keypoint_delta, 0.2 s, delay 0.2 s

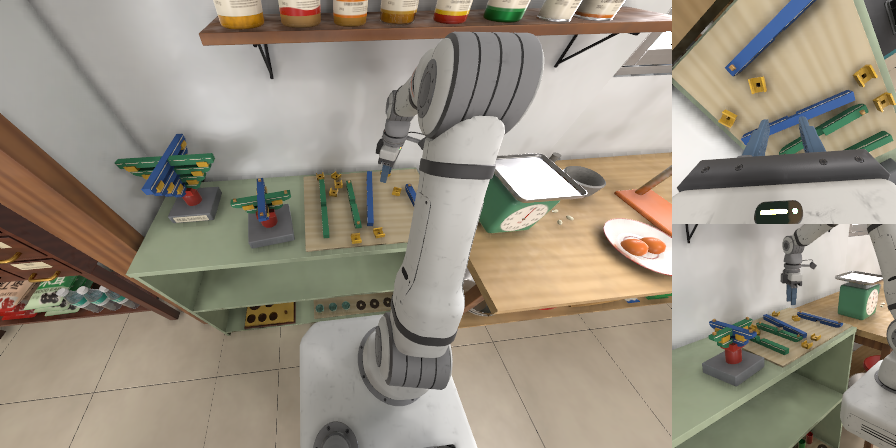R 169 488 603, -1 100 0, -42 0 -91, 42. Base. Camera 610, 0 78 62, 100 0 0

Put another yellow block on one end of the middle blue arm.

R556548523498499503507500499 B500500500
